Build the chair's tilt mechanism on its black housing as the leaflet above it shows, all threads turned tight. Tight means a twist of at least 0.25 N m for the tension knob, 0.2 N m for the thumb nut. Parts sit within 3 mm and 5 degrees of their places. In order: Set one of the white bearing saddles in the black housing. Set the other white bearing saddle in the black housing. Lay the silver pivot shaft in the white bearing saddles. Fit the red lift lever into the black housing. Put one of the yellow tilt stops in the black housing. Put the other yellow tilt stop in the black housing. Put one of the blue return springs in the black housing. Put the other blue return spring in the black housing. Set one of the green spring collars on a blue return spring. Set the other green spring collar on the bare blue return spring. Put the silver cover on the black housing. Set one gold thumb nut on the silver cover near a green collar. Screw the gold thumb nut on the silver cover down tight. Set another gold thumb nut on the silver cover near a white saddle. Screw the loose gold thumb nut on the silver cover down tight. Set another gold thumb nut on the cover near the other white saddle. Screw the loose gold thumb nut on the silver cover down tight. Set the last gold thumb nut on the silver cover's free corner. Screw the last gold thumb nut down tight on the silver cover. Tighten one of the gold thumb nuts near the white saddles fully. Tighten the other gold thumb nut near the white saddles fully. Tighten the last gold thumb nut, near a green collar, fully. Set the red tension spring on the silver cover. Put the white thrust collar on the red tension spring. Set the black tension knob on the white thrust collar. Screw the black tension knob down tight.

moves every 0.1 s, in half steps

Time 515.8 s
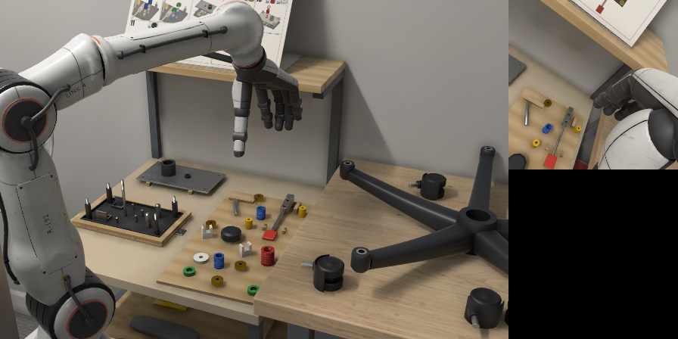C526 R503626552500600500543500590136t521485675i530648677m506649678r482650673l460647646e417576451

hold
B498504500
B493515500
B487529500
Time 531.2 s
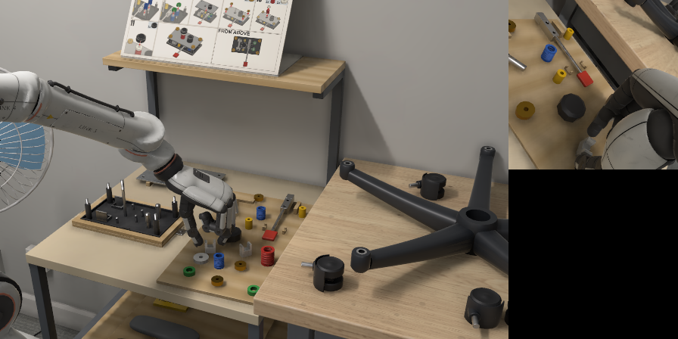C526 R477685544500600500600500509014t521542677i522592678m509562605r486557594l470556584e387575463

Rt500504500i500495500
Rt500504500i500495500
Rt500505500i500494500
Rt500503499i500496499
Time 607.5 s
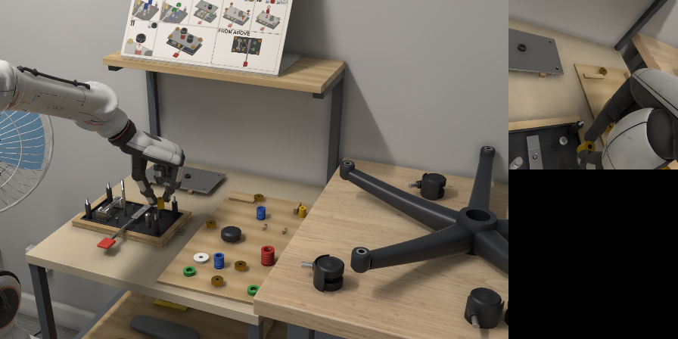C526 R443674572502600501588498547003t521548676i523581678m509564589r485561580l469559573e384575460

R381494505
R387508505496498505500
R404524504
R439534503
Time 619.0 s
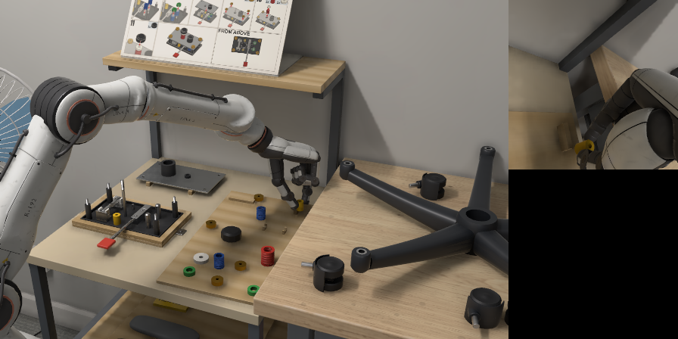C526 R529681584523597489585486551003t521548676i523581678m509563590r486559580l469559573e421593498

R425468501500480500500
R400474502499470502500t503514496r500502499
R388480503499462502500
R388486503500458503500
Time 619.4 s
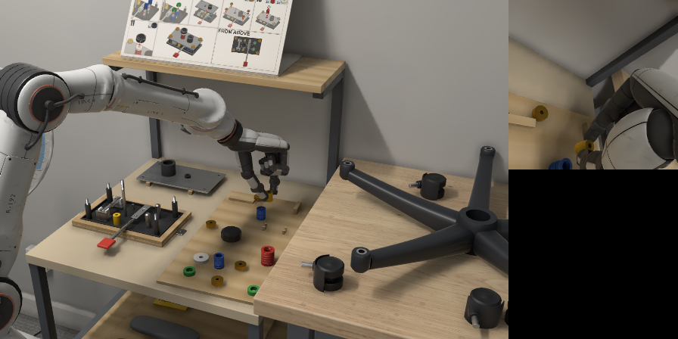C526 R507676586526596494570486570003t521548676i523581678m509564590r486561579l469559572e410584489

R392486501499456504500
R400486502499456504500
R410488503499458504500
R414490501499460504500
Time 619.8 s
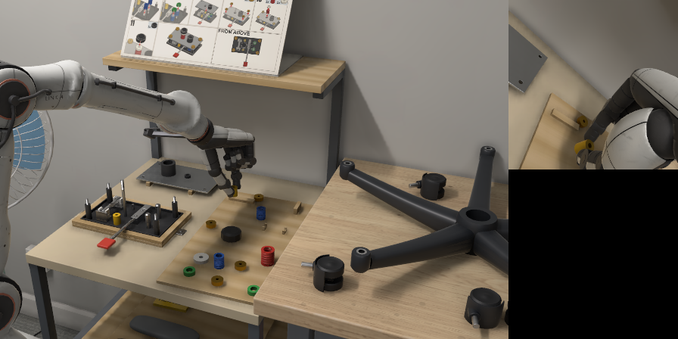C526 R487673586527596501544487589003t521548676i523581678m509564590r486561579l469559572e400579479

R418488503499460504500
R418488503499460504500
R415488503499458504500
R405486502499454504500
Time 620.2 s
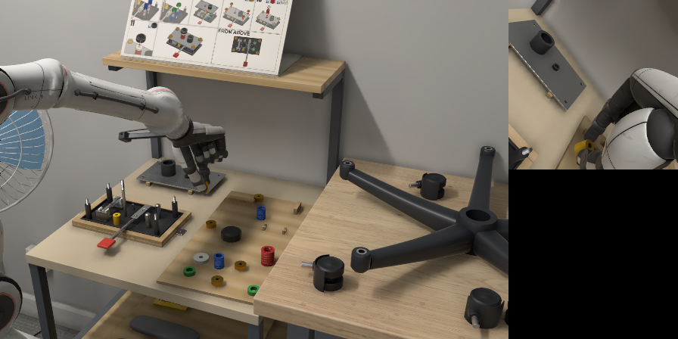C526 R468671587525597507515489598003t521548676i523581678m509564590r486561579l469559572e394576472

R395484504497450503500
R387484505497450503500
R387488505499452504500
R388496503499456504500
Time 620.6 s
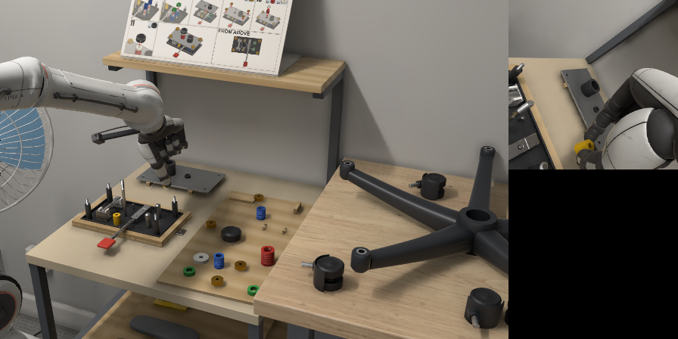C526 R444668588522597514479491597003t521548676i523581678m509564590r486561579l469559572e389575466

R388506506499460504500
R404528504499468504500
R429550502500478503500
R457554500500486503500
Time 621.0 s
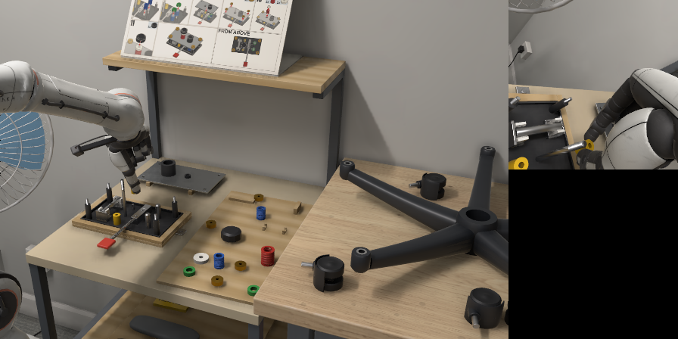C526 R425676589519597517459492591003t521548676i523581678m509564590r486561579l469559572e387575465

R483544501
R498524499
hold
hold
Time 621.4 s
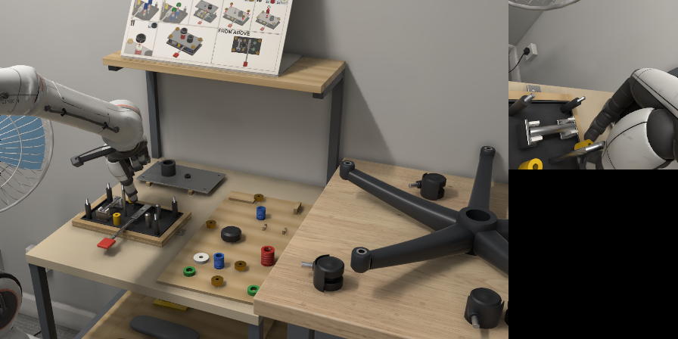C526 R424680589517597517458491590003t521548676i523581678m509564590r486561579l469559572e388575467

R500498500
hold
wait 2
R501498498t503514496m500500499
hold
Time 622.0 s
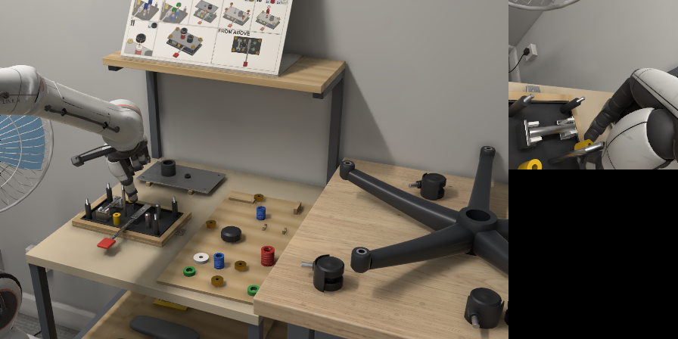C526 R424680590517597517458491590003t522548676i523581678m509564589r486561579l469559572e388575468

R501500498
hold
hold
hold
R503500497498500499500
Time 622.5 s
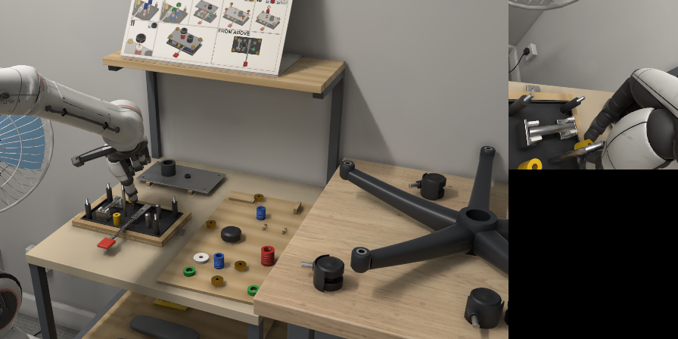C526 R425681589517597517458492591003t522548676i523581678m509564589r486561579l469559572e388575468

R504504495
R503504497498500499500
R503506497
R501506498
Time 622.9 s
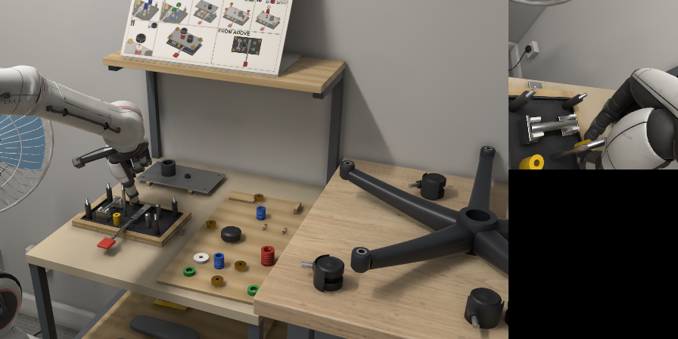C526 R425682589518597516458493591003t522548676i523581678m509564589r486561579l469559572e389575468

R500508497
R500508497
R501510498
R501510498
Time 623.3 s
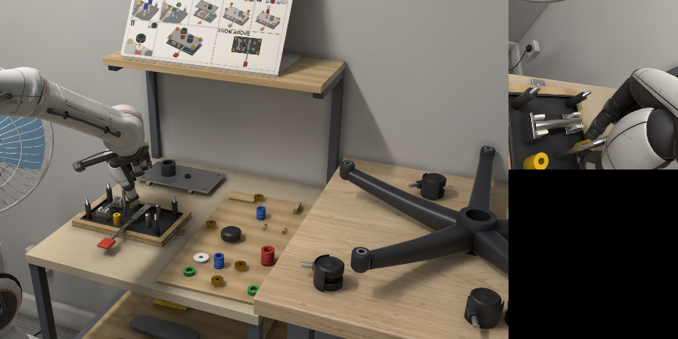C526 R425684589518597516458493591003t522548676i523581678m509564589r486561579l469559572e389576469

R500510500
R498508499
R500508497
hold
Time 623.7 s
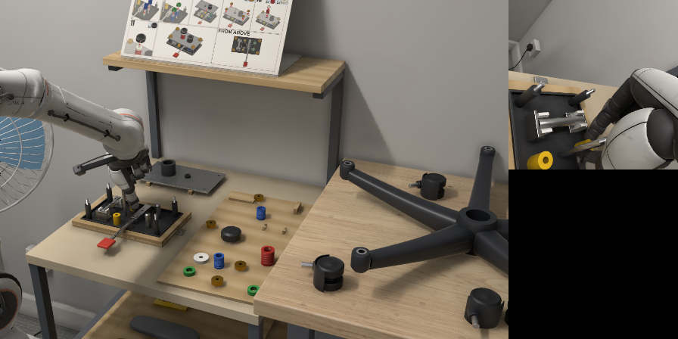C526 R425686589518597516458493591003t522549676i523581678m509564589r486561579l469559572e390576470

hold
Rt502511497i501491497
Rt501505499i500496499
Rt500499500i500501500
Rt500499500
Rt500498500i500501500
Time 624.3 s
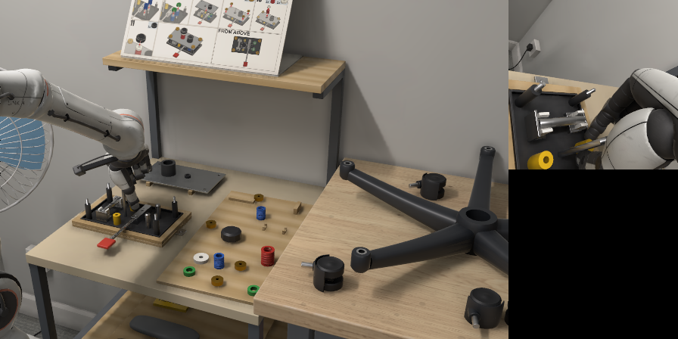C526 R425686589518597516458493591005t522547677i523583678m509564589r486561579l469559572e390576470

Rt500498500i500502500
Rt500496500i499505500m500500501r500500501l500500501
Rt500491500i499512500m500500503r500499502l500499502
R500498500t500493500m500498510r500497509l501497508
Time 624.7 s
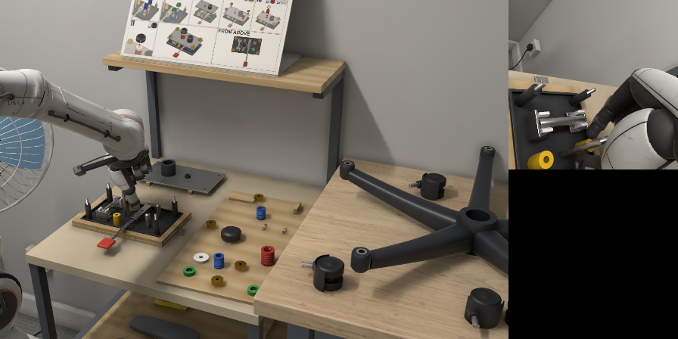C526 R425686589518597516458493591016t522540677i522592678m509563591r486560581l469558574e390576470

Rm500499506r500498506l501498505
Rt499497500m499499509r500496506l501498507
Rt499497500m499500508r500498505l501499506
Rr500498504
